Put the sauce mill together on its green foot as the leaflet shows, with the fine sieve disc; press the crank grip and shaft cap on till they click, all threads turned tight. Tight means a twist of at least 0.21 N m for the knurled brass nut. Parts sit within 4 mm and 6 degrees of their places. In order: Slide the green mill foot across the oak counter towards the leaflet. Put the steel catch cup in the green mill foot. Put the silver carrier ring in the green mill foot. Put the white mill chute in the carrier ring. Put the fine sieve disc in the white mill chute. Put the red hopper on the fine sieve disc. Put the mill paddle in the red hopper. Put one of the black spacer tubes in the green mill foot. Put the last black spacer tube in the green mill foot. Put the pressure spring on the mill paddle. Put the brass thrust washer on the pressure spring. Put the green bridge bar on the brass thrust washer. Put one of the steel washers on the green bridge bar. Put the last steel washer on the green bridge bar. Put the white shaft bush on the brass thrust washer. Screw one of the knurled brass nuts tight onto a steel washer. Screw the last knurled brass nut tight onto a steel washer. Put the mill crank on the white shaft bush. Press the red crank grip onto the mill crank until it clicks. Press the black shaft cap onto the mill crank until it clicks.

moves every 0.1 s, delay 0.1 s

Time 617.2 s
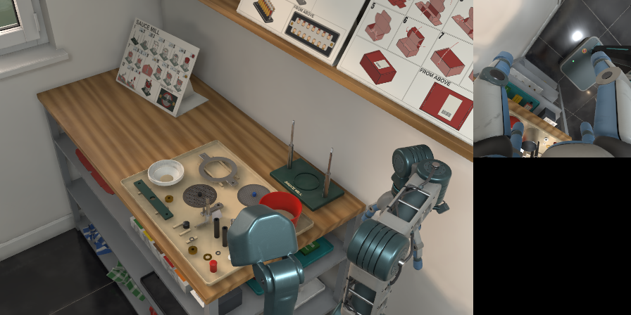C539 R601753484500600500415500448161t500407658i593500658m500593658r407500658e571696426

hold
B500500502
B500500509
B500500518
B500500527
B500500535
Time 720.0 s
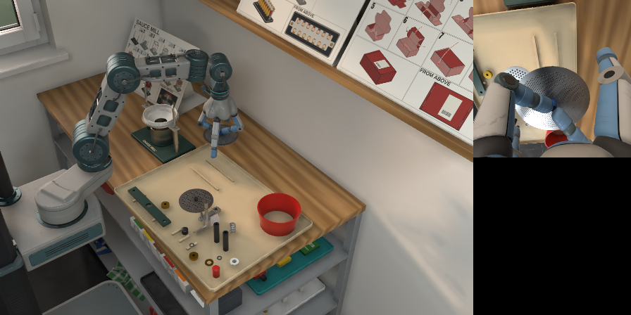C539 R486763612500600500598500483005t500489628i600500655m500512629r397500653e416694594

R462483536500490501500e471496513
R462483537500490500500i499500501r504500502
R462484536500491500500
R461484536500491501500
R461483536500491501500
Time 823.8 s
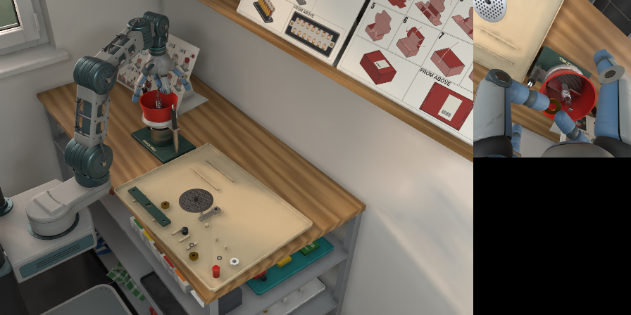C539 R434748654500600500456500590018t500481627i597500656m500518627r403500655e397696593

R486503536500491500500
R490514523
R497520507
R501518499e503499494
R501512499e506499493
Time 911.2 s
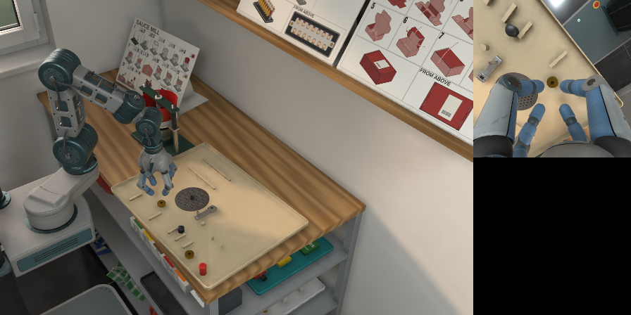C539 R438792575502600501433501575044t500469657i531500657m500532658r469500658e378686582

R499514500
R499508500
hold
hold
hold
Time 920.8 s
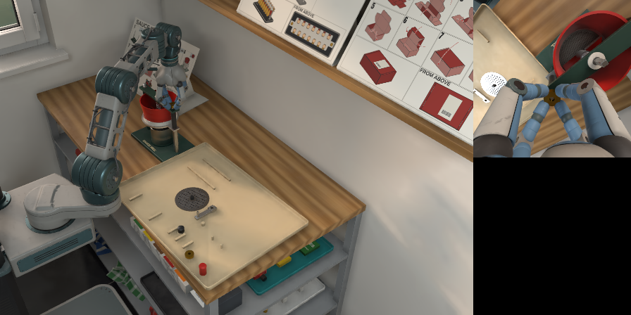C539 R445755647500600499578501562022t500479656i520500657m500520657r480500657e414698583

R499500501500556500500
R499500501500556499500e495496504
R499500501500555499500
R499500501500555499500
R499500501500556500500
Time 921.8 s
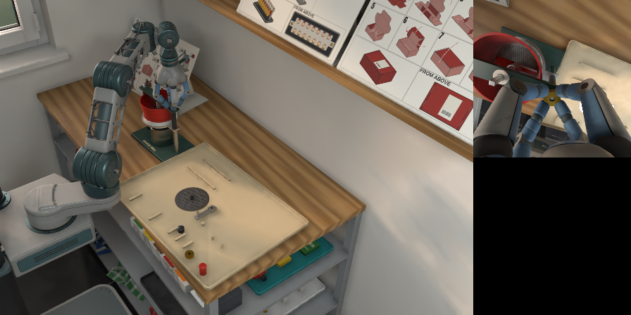C539 R444755647500600500517500402022t500479656i521500657m500520657r480500657e410699592

R500500501499556500500e496499512
R500500501499556500500e498498505
R500500501499555500500e499499502
R500500501500555500500i478499488m500477487r523499487
R500500501500556499500e497500510
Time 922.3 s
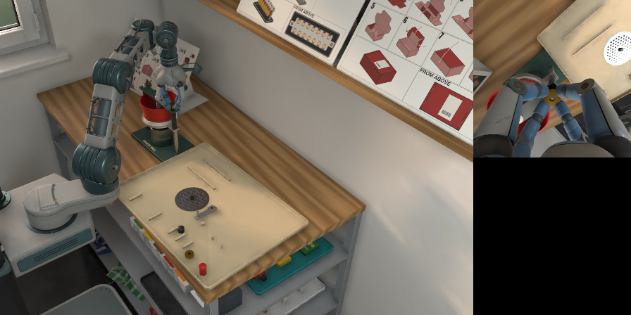C539 R444755647499600500425499434021t500479656i521500657m500520657r480500657e409699597

R500500501499553499500e496499509
R500500500499533500500
R500500500500512500500i478499488r523499487
Ri478499488r523499487
Ri478499488r523499487
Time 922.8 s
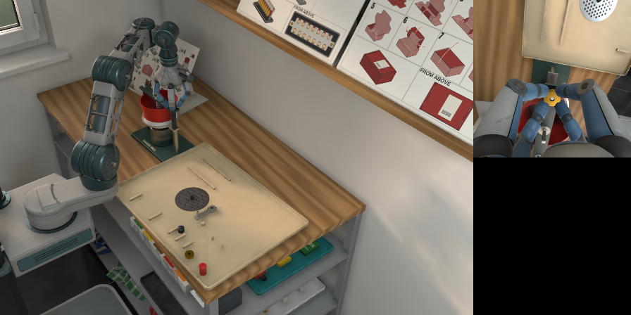C539 R444756647500600500401500490022t500479656i521500657m500520657r480500657e408699600

Rt500510496i483499492m500482491r518499491
Rt500503498i494500497m500494497r506500497
R500500500500499500500t500499500i501500500m500501500r499500500
R500500500500498500500t500497500i503500500m500503500r497500500
R500500500500495500500t500497500i503500500m500503500r497500500
R500500500500477500500
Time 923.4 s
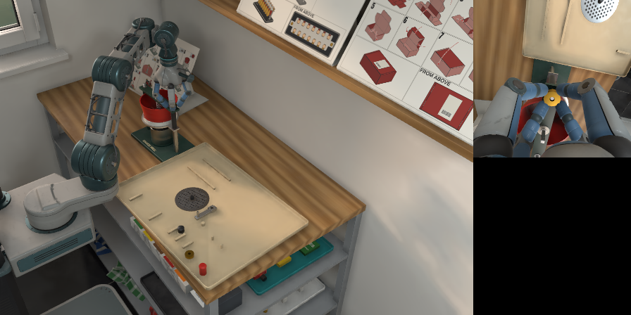C539 R444755647500600500401500487027t500477657i523500657m500522657r478500657e408699600

R500500500500456500500
R500499499500446500500
R500499499501445500500m500502500r499500500e505500481
R500499500501445501500i501500500r498500500
R500499500501445501500t500499501m500502500
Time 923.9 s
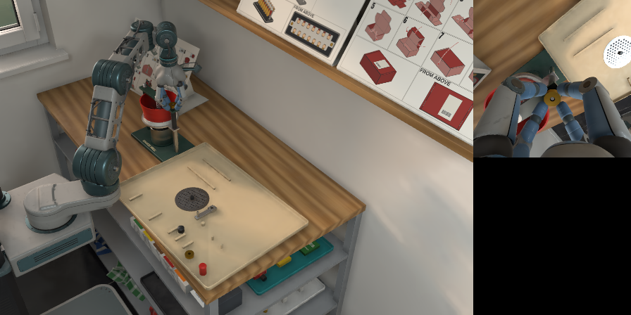C539 R444756647500600499443500418030t500475657i525500657m500524657r476500657e409699594

R500499501501445500500r498500500
R500499500501445500500i501500500m500501500
R501498499500445500500t500499500
R501499500500445500500
R500499501501445501500
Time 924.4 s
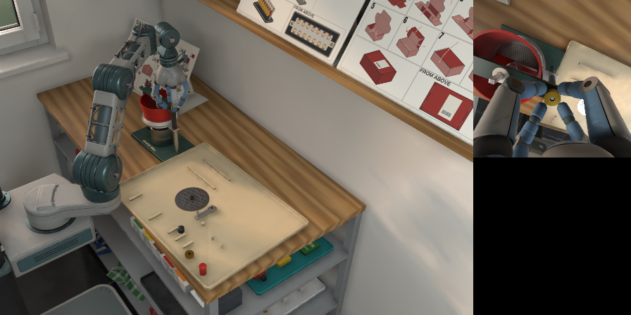C539 R444756647501600499540499408033t500474657i526500657m500526657r474500657e411699587

R501499500501445501500
R502498499501445501500
R500498501500445500500
R500499500500445500500e507495494
R500498501500445500500
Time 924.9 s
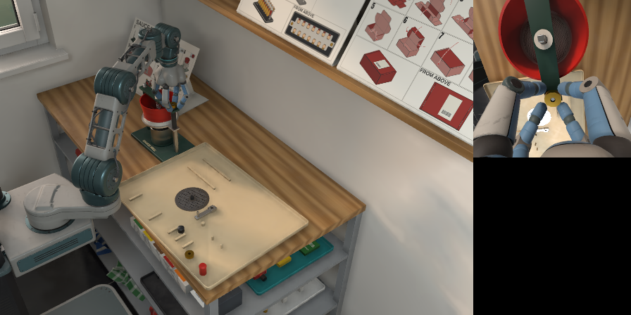C539 R444756647500600500599500487034t500473657i526500657m500526657r474500657e414699582

R502498500500445500500
R501500500500445500500
R500502500500445500500
R499502500500445501500e506495505
R500501500500445501500
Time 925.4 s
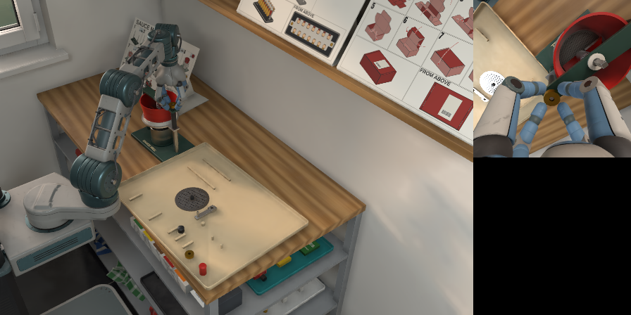C539 R444755647501600500563500578034t500473657i526500657m500526657r474500657e418700581

R500501500500445501500
R499500499500445500500
R499500499500446500500
R500501500499446500500
R500501501499445500500
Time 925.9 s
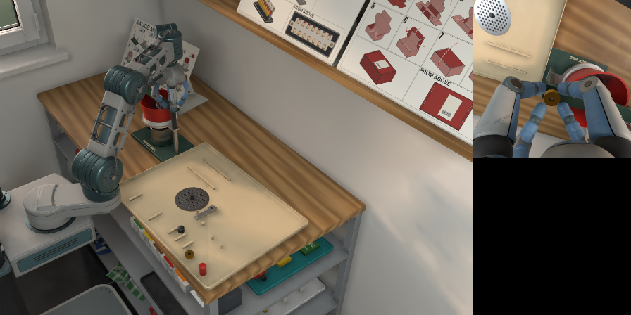C539 R444755647500600500467500594034t500473657i526500657m500526657r474500657e421699585

R500500500500445500500
R500500499500445500500
R500500500499445500500
R500501500499448500500e499499505
R499501500500467500500
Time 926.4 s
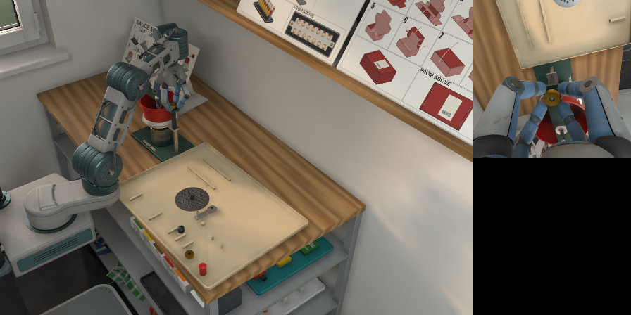C539 R444755647500600500402500522034t500473657i526500657m500526657r474500657e421699589

R500500499500488500500
R501499500
hold
hold
hold
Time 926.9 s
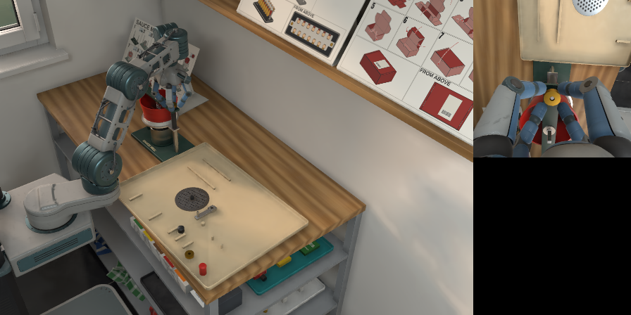C539 R444755647500600500400500502034t500473657i526500657m500526657r474500657e421699590

hold
R499500500500501500500t500505500i496500500m500495500r504500500
hold
R500499500500501500500t500505500i496500500r504500500
R500499500500505500500i496500500m500495500r504500500
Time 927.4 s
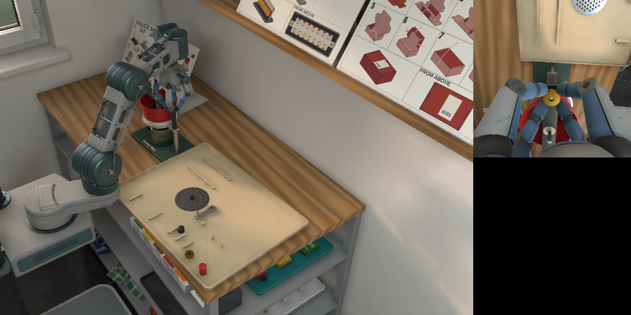C539 R444755647500600500400500503027t500477658i523500657m500523657r477500657e421699589

R500500500500524500500t500499500i496500500m500495500r504500500
R500500500500544500500t500499500i501500500m500498500r504500500
R500500500500554500500t500505498i495500498m500495498r505500498
R500500500500556500500t500512495i486500493m500486492r514500493
R500500499500556500500t500517492i477500487m500478487r522500487
